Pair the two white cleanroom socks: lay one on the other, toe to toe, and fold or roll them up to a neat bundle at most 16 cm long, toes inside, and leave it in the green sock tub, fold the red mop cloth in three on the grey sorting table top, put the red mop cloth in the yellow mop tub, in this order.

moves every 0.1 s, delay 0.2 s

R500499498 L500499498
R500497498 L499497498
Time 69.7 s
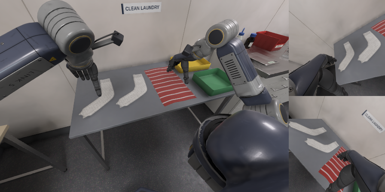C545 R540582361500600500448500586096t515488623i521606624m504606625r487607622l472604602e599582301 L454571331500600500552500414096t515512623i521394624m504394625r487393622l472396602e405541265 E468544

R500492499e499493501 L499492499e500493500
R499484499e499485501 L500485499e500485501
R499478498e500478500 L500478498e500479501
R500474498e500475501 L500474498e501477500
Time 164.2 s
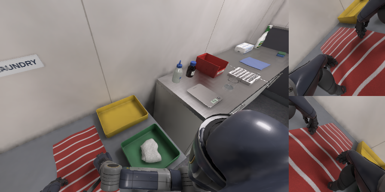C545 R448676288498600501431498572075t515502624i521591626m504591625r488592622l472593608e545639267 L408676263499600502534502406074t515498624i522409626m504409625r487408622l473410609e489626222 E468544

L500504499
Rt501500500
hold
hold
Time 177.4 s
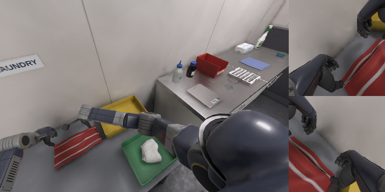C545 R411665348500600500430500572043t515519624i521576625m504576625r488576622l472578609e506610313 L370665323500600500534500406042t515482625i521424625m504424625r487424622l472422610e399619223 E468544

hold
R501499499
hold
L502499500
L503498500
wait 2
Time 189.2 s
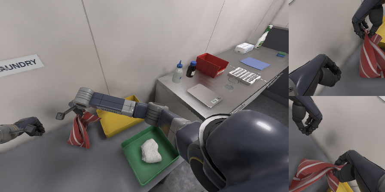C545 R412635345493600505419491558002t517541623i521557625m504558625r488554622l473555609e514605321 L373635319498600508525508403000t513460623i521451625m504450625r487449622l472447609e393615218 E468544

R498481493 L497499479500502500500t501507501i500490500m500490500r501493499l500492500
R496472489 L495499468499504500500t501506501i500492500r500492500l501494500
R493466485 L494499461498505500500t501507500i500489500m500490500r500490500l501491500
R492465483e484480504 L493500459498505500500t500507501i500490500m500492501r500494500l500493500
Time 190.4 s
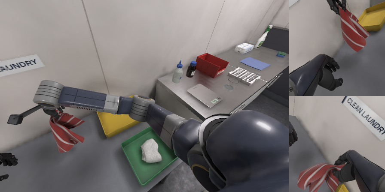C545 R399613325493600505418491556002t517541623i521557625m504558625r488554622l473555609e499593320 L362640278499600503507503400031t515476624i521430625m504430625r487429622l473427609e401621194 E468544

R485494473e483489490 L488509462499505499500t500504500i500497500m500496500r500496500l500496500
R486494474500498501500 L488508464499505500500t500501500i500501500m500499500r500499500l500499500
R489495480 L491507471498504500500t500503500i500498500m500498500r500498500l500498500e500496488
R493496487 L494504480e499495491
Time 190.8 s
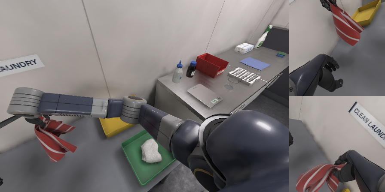C545 R391610312493600505416491553002t517541623i521557625m504558625r488554622l473555609e489588314 L354645259500600501498501400037t514479624i521427625m504427625r487426622l472425609e405622186 E468544

R498498493 L498501489499501500500
Ll500499500
hold
hold
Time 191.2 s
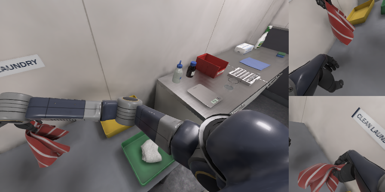C545 R389609309492600505416491553002t517541623i521557625m504558625r488554622l473555609e487587313 L352647254500600500496500400040t514481624i521426625m504426625r487425622l472424609e405621184 E468544

hold
R501499499
hold
hold
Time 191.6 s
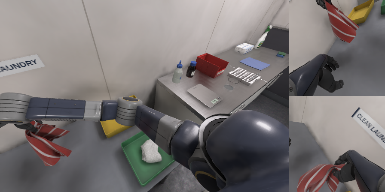C545 R389610309492600505416491553002t517541623i521557625m504558625r488554622l473555609e487587313 L352647254500600500496500400040t514481624i521426625m504426625r487425622l472423609e405621183 E468544

hold
hold
hold
hold
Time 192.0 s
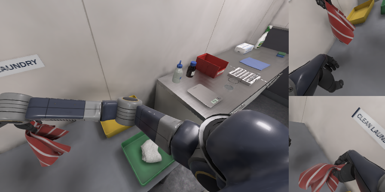C545 R389609309492600505416491553002t517541623i521557625m504558625r488554622l473555609e487587313 L352647254500600500496500400040t514481624i521426625m504426625r487425622l472423609e405621183 E468544

hold
hold
hold
hold
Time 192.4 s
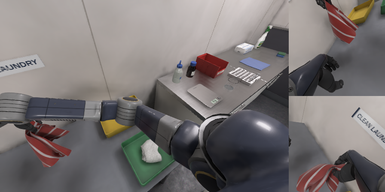C545 R389609309492600505416491553002t517541623i521557625m504558625r488554622l473555609e487587313 L352647254500600500496500400040t514481624i521426625m504426625r487425622l472423609e405621184 E468544

hold
hold
hold
hold
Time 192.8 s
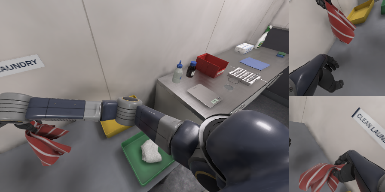C545 R389609309492600505416491553002t517541623i521557625m504558625r488554622l473555609e487587313 L352647254500600500496500400040t514481624i521426625m504426625r487425622l472423609e405621184 E468544

hold
hold
hold
hold
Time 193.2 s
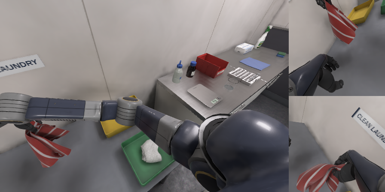C545 R389609309492600505416491553002t517541623i521557625m504558625r488554622l473555609e487587313 L352647254500600500496500400040t514481624i521426625m504426625r487425622l472423609e405621184 E468544

hold
hold
hold
hold
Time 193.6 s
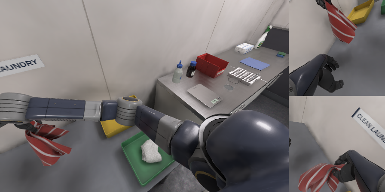C545 R389609309492600505416491553002t517541623i521557625m504558625r488554622l473555609e487587313 L352647254500600500496500400040t514481624i521426625m504426625r487425622l472423609e405621184 E468544

hold
hold
hold
hold
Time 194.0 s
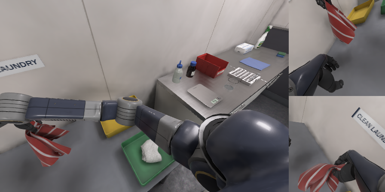C545 R389609309492600505416491553002t517541623i521557625m504558625r488554622l473555609e487587313 L352647254500600500496500400040t514481624i521426625m504426625r487425622l472423609e405621184 E468544

hold
hold
hold
hold
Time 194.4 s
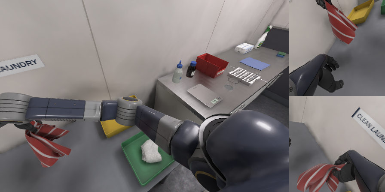C545 R389609309492600505416491553002t517541623i521557625m504558625r488554622l473555609e487587313 L352647254500600500496500400040t514481624i521426625m504426625r487425622l472423609e405621184 E468544

hold
R502502494500501500500 L500499498
R502505487500503500500 L498499497500501500500t501501500m500499500r500499500l500499500
R503510475500506500500 L495498495
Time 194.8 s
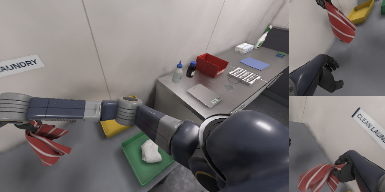C545 R389610308492600505416491553002t517541623i521557625m504558625r488554622l473555609e487588312 L352647253500600500496500400040t514481624i521426625m504426625r487425622l472423609e405621183 E468544

R503514467500509500500 L493498493500502501500i500499500m500499500r500499500l500499500
R503516462500510500500 L492497492t500501500r500499500
R504517461500511500500 L492497491500502500500t500501500i500498500m500499500r500499500l500499500
R504517462500510500500 L493497492500502500500i500499500
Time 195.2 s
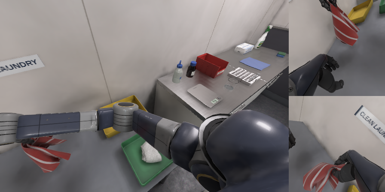C545 R389615297493600506422491561002t517541623i521557625m504558625r488554622l473555609e484590308 L349647251500600500494500400041t515481624i521425625m504425626r487424622l472422609e404619183 E468544

R503517467500510500500 L493498493500502500500
R501517480500509500500 L495498495
R498517494500507500500e494500489 L498498497
R496517506500506500500 L500499498
